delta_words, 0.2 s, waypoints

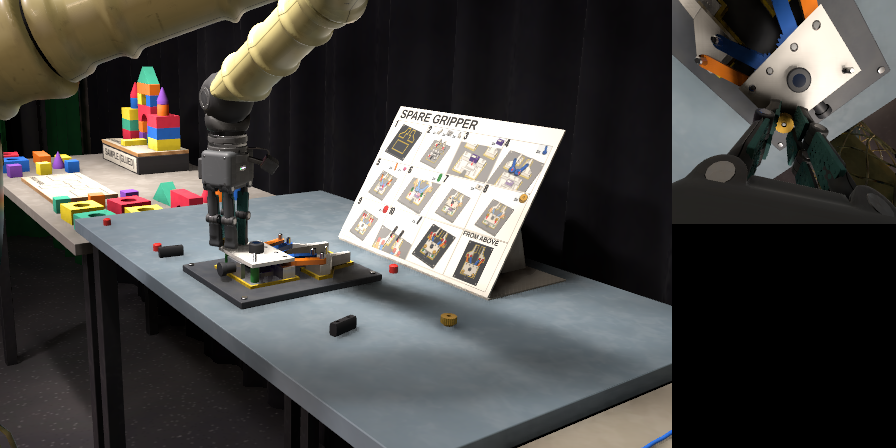R -174 336 1219, 0 100 0, -40 0 -91, 19. Base. Camera 408, 1 25 97, 100 -2 0

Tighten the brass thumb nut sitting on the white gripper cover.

R left 1 up 1 away 1 tipaway 0 close 19 B500500500
